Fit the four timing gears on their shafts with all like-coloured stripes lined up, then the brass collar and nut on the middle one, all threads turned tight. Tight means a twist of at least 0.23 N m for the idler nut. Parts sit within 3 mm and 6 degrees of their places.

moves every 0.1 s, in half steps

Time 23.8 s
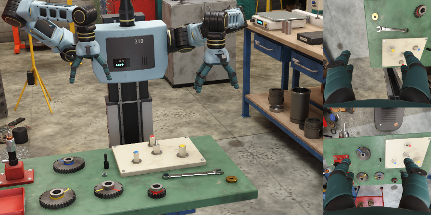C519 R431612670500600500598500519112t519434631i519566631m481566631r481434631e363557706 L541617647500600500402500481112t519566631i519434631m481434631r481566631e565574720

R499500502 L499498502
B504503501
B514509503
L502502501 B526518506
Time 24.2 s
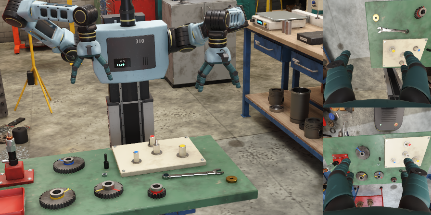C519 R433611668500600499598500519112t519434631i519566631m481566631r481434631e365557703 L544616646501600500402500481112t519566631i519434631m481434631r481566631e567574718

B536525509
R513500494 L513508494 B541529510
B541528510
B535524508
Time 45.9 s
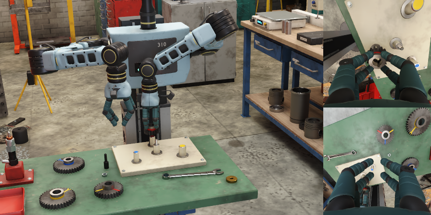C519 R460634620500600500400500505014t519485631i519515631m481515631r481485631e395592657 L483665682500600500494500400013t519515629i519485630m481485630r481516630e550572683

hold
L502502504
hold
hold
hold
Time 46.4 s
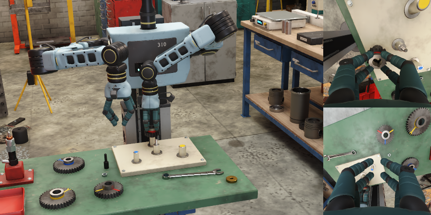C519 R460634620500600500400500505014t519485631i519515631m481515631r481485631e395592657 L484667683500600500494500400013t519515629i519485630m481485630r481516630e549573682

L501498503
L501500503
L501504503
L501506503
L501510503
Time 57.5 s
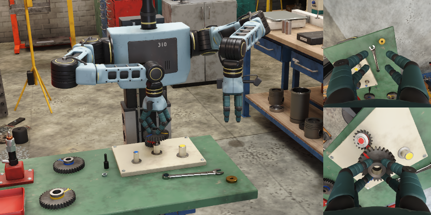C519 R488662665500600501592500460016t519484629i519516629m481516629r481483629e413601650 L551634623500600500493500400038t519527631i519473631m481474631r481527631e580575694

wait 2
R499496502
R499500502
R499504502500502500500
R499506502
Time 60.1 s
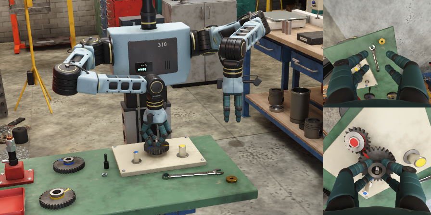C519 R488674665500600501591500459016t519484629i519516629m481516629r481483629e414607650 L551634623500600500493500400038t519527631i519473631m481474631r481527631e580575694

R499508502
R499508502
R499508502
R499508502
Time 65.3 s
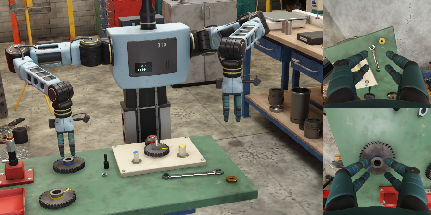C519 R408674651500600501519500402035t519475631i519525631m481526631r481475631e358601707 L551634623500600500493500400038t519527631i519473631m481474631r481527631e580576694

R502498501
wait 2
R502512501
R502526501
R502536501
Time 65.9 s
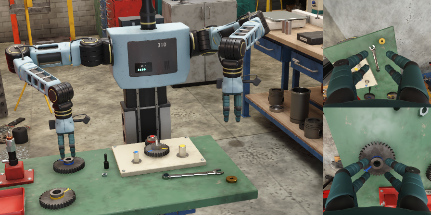C519 R408675651500600500519500402035t519475631i519525631m481526631r481475631e359601706 L551634623500600500493500400038t519527631i519473631m481474631r481527631e580576694

R501540503
R501536503
R501528503
R501518503
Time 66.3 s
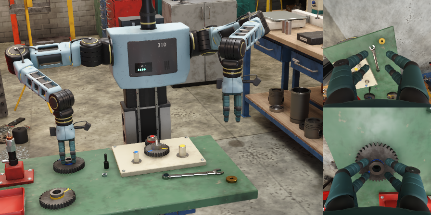C519 R408681651500600501519501402035t519475631i519525631m481526631r481475631e359602704 L551634623500600500493500400038t519527631i519473631m481474631r481527631e580576694

hold
hold
Rt500505500i500494500m500494500r500506500
Rt500503500i500497500m500497500r500503500
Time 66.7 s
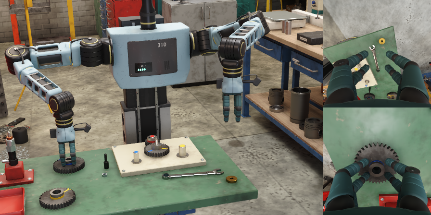C519 R408683651500600501519500402034t519475631i519525631m481525631r481475631e359602704 L551634623500600500493500400038t519527631i519473631m481474631r481527631e580576694

R501498503t500508498i500487496m500487496r500514496
Rt500504500i500495500m500495500r500505500
Rt500504501r500504501
Rt500502501i500499502m500503502r500497501
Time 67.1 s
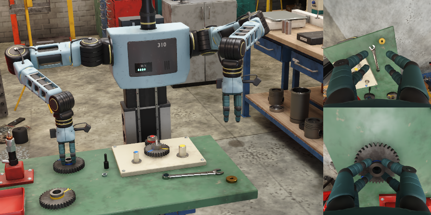C519 R408683651500600501519500402019t519482631i519517630m481517630r481482631e359602704 L551634623500600500493500400038t519527631i519473631m481474631r481527631e580576694

Rt500504501i500497501m500503501
Rt500505498i500492497m500491497r500510497
Rt500512495i500482492m500479492r500522492
Rt500508496i500487494m500484494r500517494
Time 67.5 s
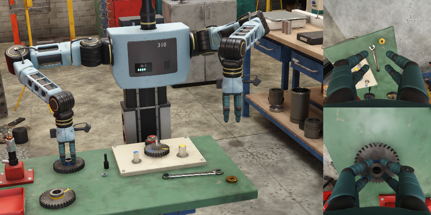C519 R408683651500600501519501402012t519486630i519514630m481515630r481484631e359602704 L551634623500600500493500400038t519527631i519473631m481474631r481527631e580576694

Rt500509496i500485494m500485494r500517493
Rt500510496i500483492m500482492r500520491
Rt500511495i500481491m500480491r500522490
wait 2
R503482502t499510496
R506462501500502500500
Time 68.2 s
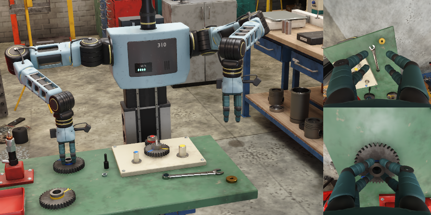C519 R408683651500600501519501402009t519488629i519512630m481514630r481485630e359602704 L551634622500600500493500400038t519527631i519473631m481474631r481527631e580576694

R516436500500514500500t499510496i500480490m500479490r500523489
R532418500500532500500t499512495i500478489m500476488r500526487
R562412501500556500500t499514493i500475486m500473485r500529484
R586404499500576500500t499515493i500474485m500472484r500530483
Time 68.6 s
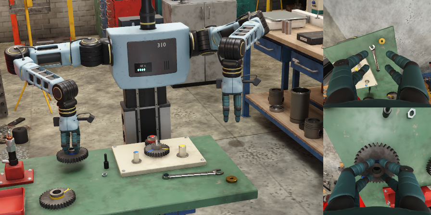C519 R414671650500600501498501400007t519488629i519512630m481514630r481485630e359601703 L551634623500600500493500400038t519527631i519473631m481474631r481527631e580576694

R605420499499592502500i500475486m500473485
R613442497499600502500t499515493r500529484
R617466499500606500500e546498390
R617478499500608500500t499511495i500478488m500475487r500528486e557494390
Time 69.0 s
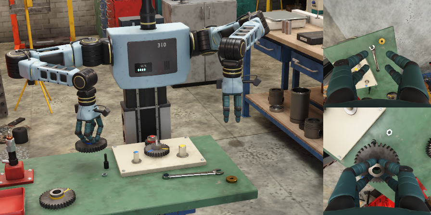C519 R432662649500600500445500417004t520491628i519511629m481514630r481484631e364602688 L551634622500600500493500400038t519527631i519473631m481474631r481527631e580576694

R616488500500608500500t499509496i500480489m500477488r500526487e568492392
R618492500500606500500t499508496i500481490m500478489r500525488e579494396
R624494498498604499500t498507497i500483491m500480490r500524489e589496399
R626496499498598499500t498506497i500484492m500481491r500522490e599498405
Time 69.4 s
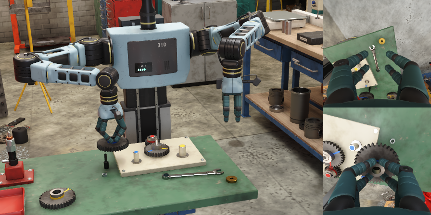C519 R452662648500600500407500463004t520491628i519511629m481514630r481484631e376601670 L551634622500600500493500400038t519527631i519473631m481474631r481527631e580575694

R617502499498582499500
R601506501500564500500t499506497i500485492m500482491r500521490
R573512501500542500500m500482492
R550516501499524497500
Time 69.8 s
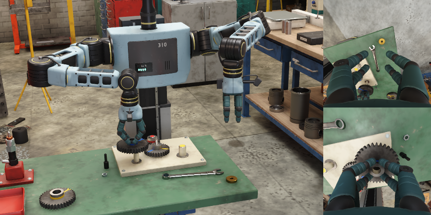C519 R468664648499600500400499497004t520490628i519511629m481514630r481484631e391602658 L551634622500600500493500400038t519527631i519473631m481474631r481527631e580575694

Ri500484492m500481491r500522490
R511504502
hold
R501494503500500500500
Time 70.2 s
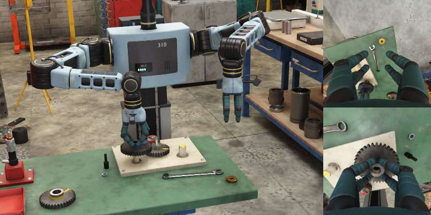C519 R470666647501600500400501500004t520490628i519511629m481514630r481484631e394603657 L551634622500600500493500400038t519527631i519473631m481474631r481527631e580575694

hold
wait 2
R500492504500506500500
R498496503500512500500
R498500503
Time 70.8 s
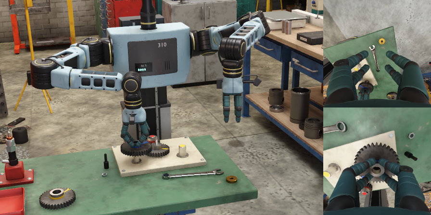C519 R470667647500600500400500503004t520490628i519511629m481514630r481484631e394603657 L551634622500600500493500400038t519527631i519473631m481474631r481527631e580575694

R498504503
R501504503
R501506503
R501506503
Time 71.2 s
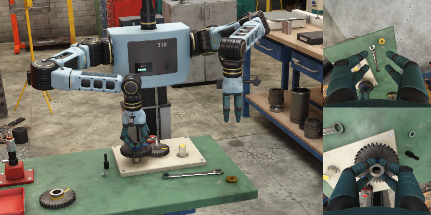C519 R470668647500600500400500505004t520490628i519511629m481514630r481484631e394604657 L551634622500600500493500400038t519527631i519473631m481474631r481527631e580575694

R500506504
R500506504
R501508503
R501508503
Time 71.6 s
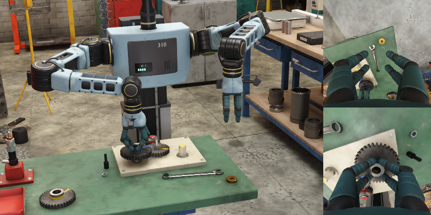C519 R470671648500600500400500505004t520490628i519511629m481514630r481484631e394605657 L551634622500600500493500400038t519527631i519473631m481474631r481527631e580575694

R501506503
R502506504
R502506504
R502506504
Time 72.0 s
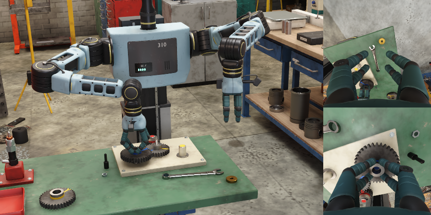C519 R469673648500600500400500505004t520491628i519511629m481514630r481484631e395606657 L551634622500600500493500400038t519527631i519473631m481474631r481527631e580575694

R502508504
R502508504
R502508504
R502508504
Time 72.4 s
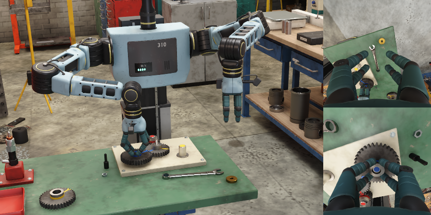C519 R469675648500600500400500505004t520491628i519511629m481514630r481484631e395607657 L551634622500600500493500400038t519527631i519473631m481474631r481527631e580575694

R502508504
hold
hold
R502496504
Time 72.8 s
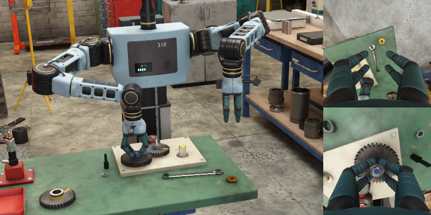C519 R469677647500600500400500505004t520491628i519511630m481514630r481484631e395608657 L551634622500600500493500400038t519527631i519473631m481474631r481527631e580575694

hold
hold
R501492503
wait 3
R501492503
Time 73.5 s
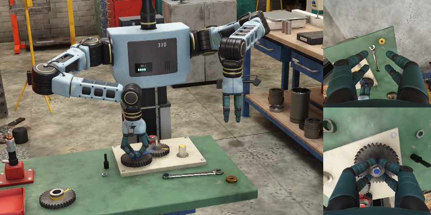C519 R469677647501600500400501505004t520491628i519511630m481514630r481484631e395608657 L551634622500600500493500400038t519527631i519473631m481474631r481527631e580575694

hold
hold
hold
R501498503m500482491
Rt499500500i500492496m500489495r500514494
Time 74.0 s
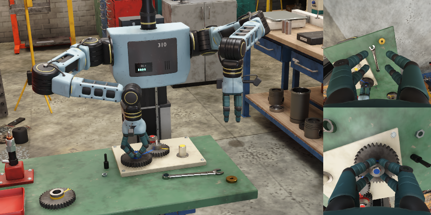C519 R469677647501600500400501505004t520491628i519511630m481514630r481484631e395608657 L551634622500600500493500400038t519527631i519473631m481474631r481527631e580575694

Rt499490502i500505500m500502499r500500498
Rt499485503i500514501m500511501r500491500
R501498503t499484503i500515502m500512501r500490501
Rt499489501i500512501m500511501r500490501
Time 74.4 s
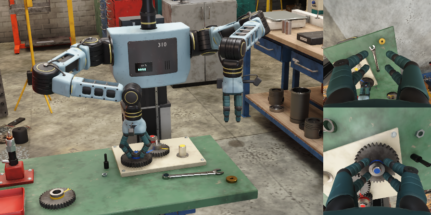C519 R470677648501600500400501505032t519476631i519523631m481523631r481476631e395607657 L551634623500600500493500400038t519527631i519473631m481474631r481527631e580575694

Rt499496500i500505500m500505500r500496500
Rt499500500i500501500m500501500
hold
Rt500501500
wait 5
R498500503
hold
hold
hold
